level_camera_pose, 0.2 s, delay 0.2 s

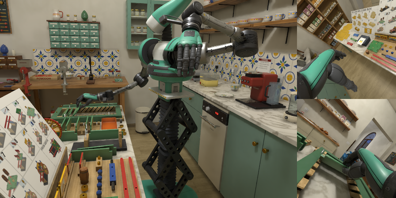R -470 429 1404, -68 73 -9, -72 -68 -14, 2, tips 14 39 124, 23 56 126, 6 56 125, -10 43 56, -22 42 51. L 116 86 711, -1 100 0, 21 1 98, 96, tips 15 12 123, 21 -106 124, 4 -106 125, -13 -107 122, -28 -104 102. Base. Camera 1366, 0 25 97, 100 -2 0
R382607601432573491428432486002t500500500i500500500m500500500r500500500l500500500 L529522428499600500521501598096t500500500i500500500m500500500r500500500l500500500 B500500500

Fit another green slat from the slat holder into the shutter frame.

R381609601433573487428432488000t503514495i499493498m500494497
